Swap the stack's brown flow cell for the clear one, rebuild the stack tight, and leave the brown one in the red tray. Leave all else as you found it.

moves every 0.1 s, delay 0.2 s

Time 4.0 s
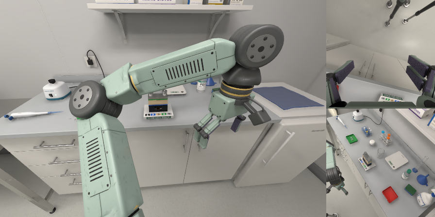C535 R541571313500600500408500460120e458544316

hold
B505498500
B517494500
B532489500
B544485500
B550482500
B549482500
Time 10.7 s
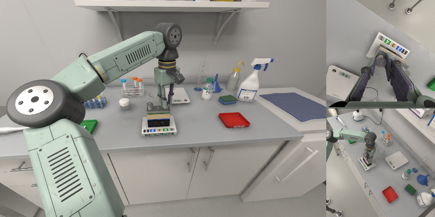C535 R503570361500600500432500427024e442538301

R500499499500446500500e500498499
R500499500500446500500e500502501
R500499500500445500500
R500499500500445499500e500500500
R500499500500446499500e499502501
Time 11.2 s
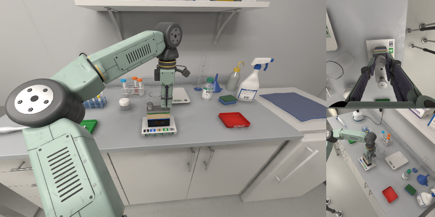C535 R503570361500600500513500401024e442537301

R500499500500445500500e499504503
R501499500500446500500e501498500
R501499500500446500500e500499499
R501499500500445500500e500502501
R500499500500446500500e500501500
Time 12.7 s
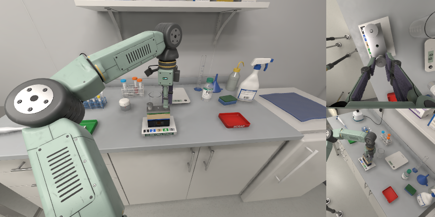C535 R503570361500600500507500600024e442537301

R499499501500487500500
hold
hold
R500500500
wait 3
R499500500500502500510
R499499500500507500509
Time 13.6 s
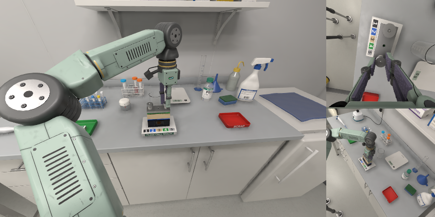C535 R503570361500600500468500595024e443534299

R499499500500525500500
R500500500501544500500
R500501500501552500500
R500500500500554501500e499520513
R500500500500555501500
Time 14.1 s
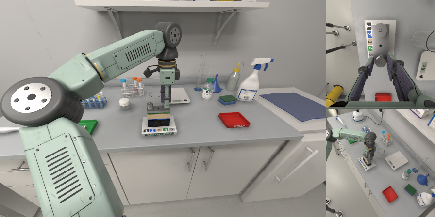C535 R503569361500600500502500600033e442537301

R501500500500556500500
R500500500500555500500e500509506
R500500500500555500500e500504503
R500500500500554500500e500499500
R500500500500555500500e500499500
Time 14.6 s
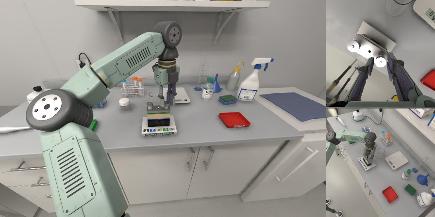C535 R503569361500600500585500553033e442545306

R500500500500555501500
R500500500500555500500e501501501
R500501500500555500500e500499499
R499500500500554500500e499497497
R501499500500554500500e500500500
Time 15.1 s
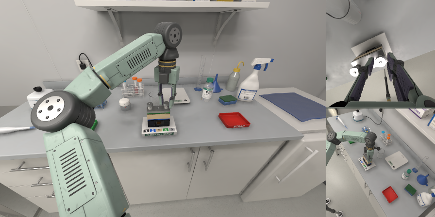C535 R503570361500600500591500458033e442546307

R500500500500555500500e500498499
R500500500500554500500e500500500
R500500500500554500500e500498499
R501500500500555500500
R500500500500554500500e500500500
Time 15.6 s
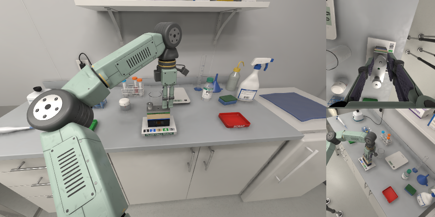C535 R503570361500600500516500401033e442546306

R500500500500555500500e500502501
R499500500500554500500e499497497
R500500500500555500500
R500500500500554500500e500497498
R501500500500555500500
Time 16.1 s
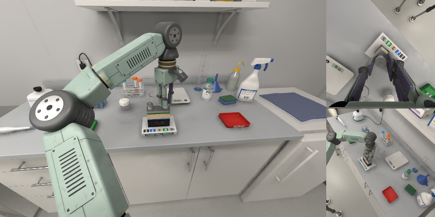C535 R503570361500600500420500440033e442546307

R500500500500554500500e500499499
R500500500500555500500e500500500
R499500500500552500500
R500500500500533500500
R500501500500513500500
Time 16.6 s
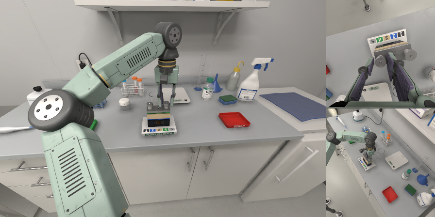C535 R503569361500600500406500534033e442547307

hold
hold
R500500500500498500486
R500500500500492500500
R500500500500475500500
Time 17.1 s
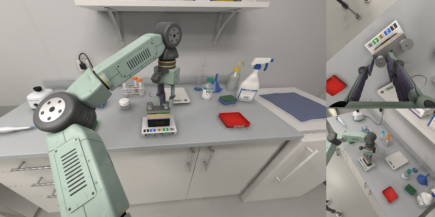C535 R503569361500600500415500552033e442548308

R500499500500457500500
R500499500500448500500
R500499500500445500500e501480488
R500499499500446500493
R500499499500445500500
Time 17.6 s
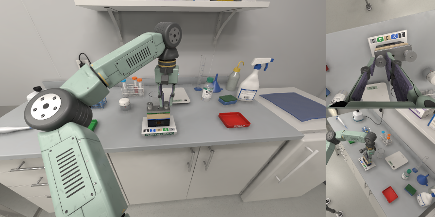C535 R503570361500600500400500501025e442544305

R500499499500446500500e501492495
R500499499499446500500e501497498
R500499499499446500500e500500500
R500499499500446500500e500502502
R500499499500446500500e500501501
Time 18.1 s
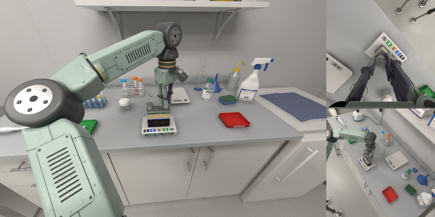C535 R503570361500600500444500417024e442537301

R500499499500445500500e500503502
R500499500500445500500
R500499500500446500500e500500500
R500499500500445500500e500501501
R500499500500445500500e499503502
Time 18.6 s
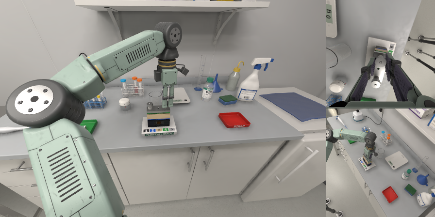C535 R503569361500600500546500411024e442537301

R500499500500445500500e500499499
R500499500500446500500e500500499
R500499500500445500500e500502501
R500499500500446500500e500500500
R500499500500446500500e500499499
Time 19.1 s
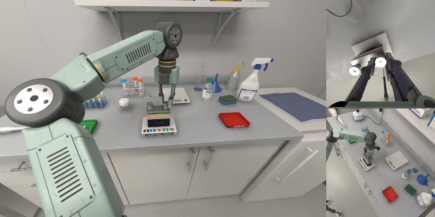C535 R503569361500600500598500481024e442537301

R500499500500446500500e500498498
R500499500500444500500e499502501
R500499500500445500500e499499498
R499499500501446500500e499500499
R499499500501446500500e500496497
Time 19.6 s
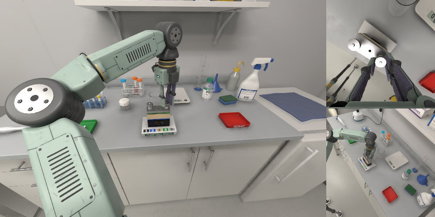C535 R503570361500600500569500572024e442538301

R499499500500445500500e501492494
R499499500500449500500e501496497
R499499500500467500500
hold
hold
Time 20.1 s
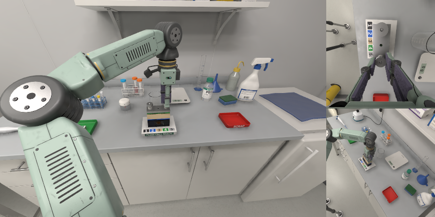C535 R503569361500600500480500598024e443536300

hold
R499499500500502500510
R499499500500507500509
R499500500500525500500
R500501500500544500500e497517511
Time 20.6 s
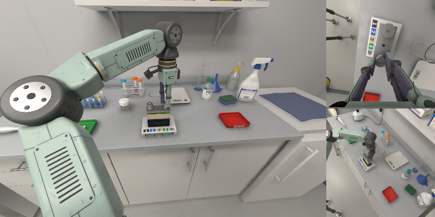C535 R503569361500600500471500596026e443536300

R500501500500553500500
R501500500500555500500
R501500499500554500500
R500500500500555500500e500511507
R500500500500556500500e500506504
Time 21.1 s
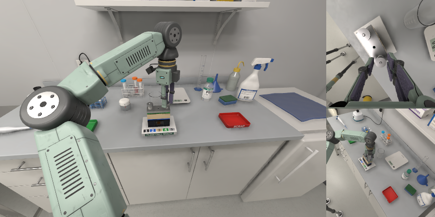C535 R503569361500600500549500587033e442543304

R500500500500555500500e501500501
R500500500500555500500e501499500
R500500500501555500500e500498498
R500500500501555500500e500499500
R500500500500554500500e500503502
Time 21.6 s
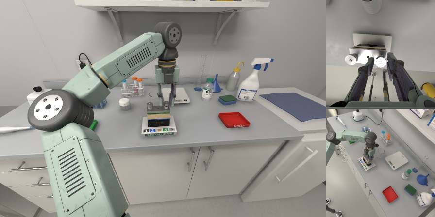C535 R503569361500600500600500496033e442545306

R500500500500554500500e501500501
R500500500500554500500e500501500
R500500500500555500500e500498499
R500500500500555500500e500500500
R500500500500554500500e500498499
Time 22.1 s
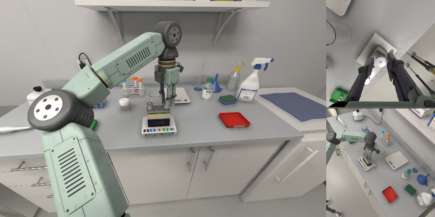C535 R503569361500600500559500420033e442546306

R500500500500555500500
R500500500500555500500e500500500
R500500500500555500500e500501500
R500500500501555500500e500496498
R500500500500555500500
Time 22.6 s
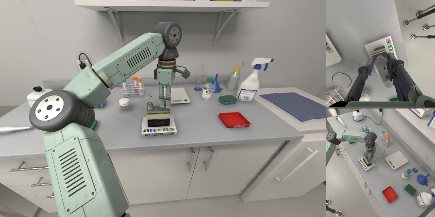C535 R503569361500600500465500406033e442546307

R500500500500555500500e500497498
R500500500500555500500
R499500500500555500500e500496498
R500500500500554500500e500500500
R500500500500555500500
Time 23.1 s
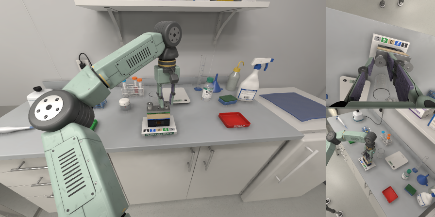C535 R503569361500600500403500478033e442546307

R501500500500551500500
R500500500500533500500
R500500500500513500500
hold
hold
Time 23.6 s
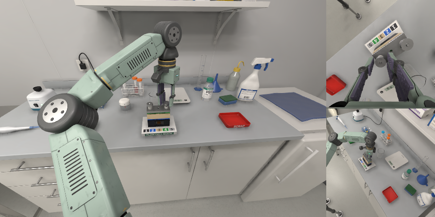C535 R503569361500600500415500553033e442550309

R500500500500498500485
R500500500500493500500
R500500500500475500500
R500500500500456500500
R500500499500447500500e498481488
R500500499500446500500
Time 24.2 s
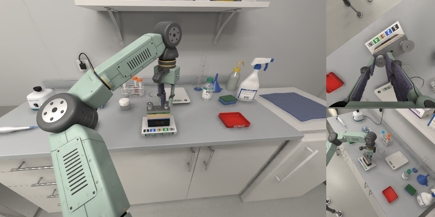C535 R503569361500600500408500540025e442549308

R500500500500445500500
R500500500500446500500
R500500500500445500500
R500500500500445500500e502492495
R500500500500446500500e500501501
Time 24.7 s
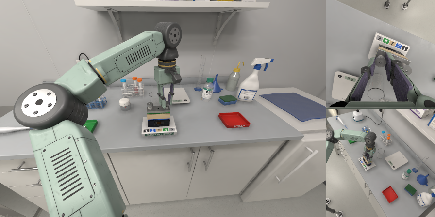C535 R503569361500600500415500447024e442540302

R500500500500446500500e500500501
R500500500500444500500e500499500
R500500500500446500500e501499499
R500500500500446500500e500503501
R500500500500445500500
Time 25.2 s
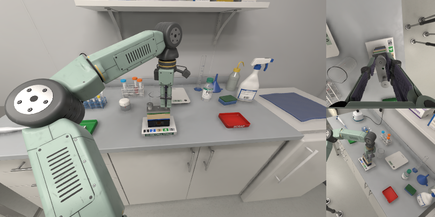C535 R503570361500600500499500400024e442538301

R500500500500446499500e500500501
R500500500500445499500e499501501
R500500500500446500500e499503502
R500500500500445500500e500499499
R500500500500445500500e500500500
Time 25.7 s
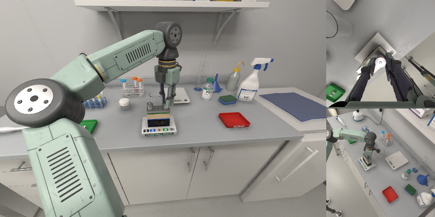C535 R503569361500600500582500443024e442537301

R500500500500445500500e500502501
R500500500500445500500e500500500
R500500500500445500500e500499499
R500500500500445500500e500498498
R500500500500445500500e499503501
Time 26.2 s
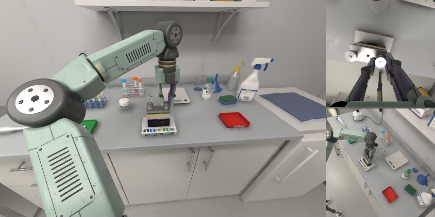C535 R503569361500600500588500547024e443537301

R500500500500445500500e499499498
R500500500500445500500e499500499
R500500500500445500500e500496497
R500500500500450500500
R500500500500466500500
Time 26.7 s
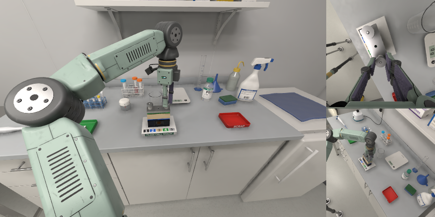C535 R503569361500600500518500598024e443537301

hold
hold
R500500500500500500500
R500500500500500500510
R500500500500502500508
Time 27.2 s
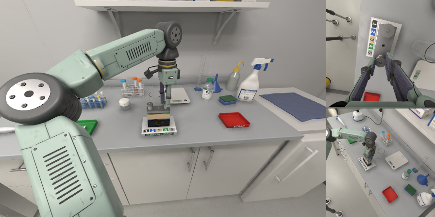C535 R503569361500600500470500596024e443534299

R500500500500507500500
R500500500500525500500
R500500500500543500500e496517510
R500500500501552500500
R499500500501554500500
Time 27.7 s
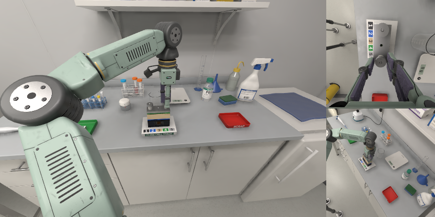C535 R503569361500600500494500600032e443535300

R500500500500554500500
R500500500500554500500e501519513
R500500500500554501500e501511507
R500500500500554501500e501504503
R501500499500555500500e500498499
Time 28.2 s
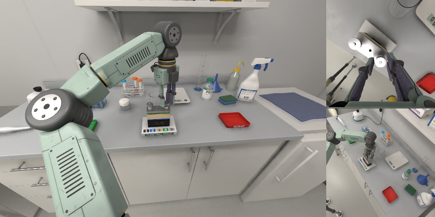C535 R503569361500600500585500553032e442546306

R500500500500554500500e500500500
R499500500500555500500e500498499
R500500500500555500500e500500500
R500500500500554500500e500502501
R500500500500555500500e500501500
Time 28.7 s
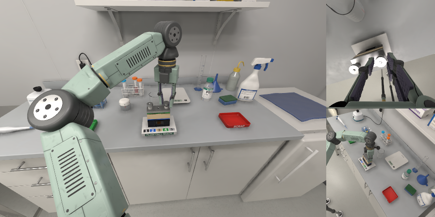C535 R503569361500600500591500458032e442546306

R500500500500554500500e500501501
R500500500500553500500e500498499
R500500500500554500500e500500500
R500500500501554500500e500498499
R500500500501554500500
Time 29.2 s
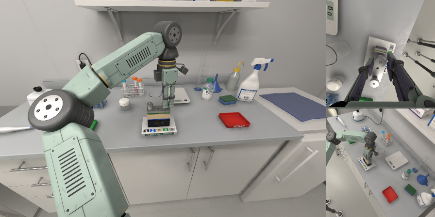C535 R503569361500600500515500401032e442546306

R500500500500555500500e500499500
R500501500500556501500e501500501
R500500500500555501500e501496498
R501500500500554500500e501501501
R500500500500554500500e500497498
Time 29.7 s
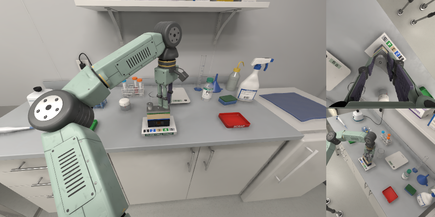C535 R503569361500600501432500426032e442546306

R500500500500555500500
R500500500500555500500e500500500
R500500500500554500500e500499500
R499500500500550501500
R500500500500534500500
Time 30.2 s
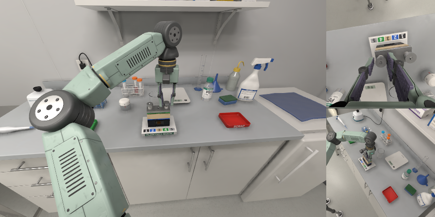C535 R503569361500600500401500514032e442546307

hold
R500500500500502500500
hold
R500500500500499500486
R500500500500498500500
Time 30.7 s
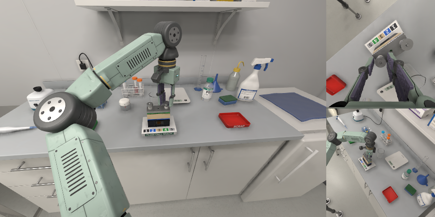C535 R503569361500600500415500552033e442548308

R500500500500493500500
R500500500500475500500
R500500500500457500500
R500500500500447500500
R500500500500445500500e501480487
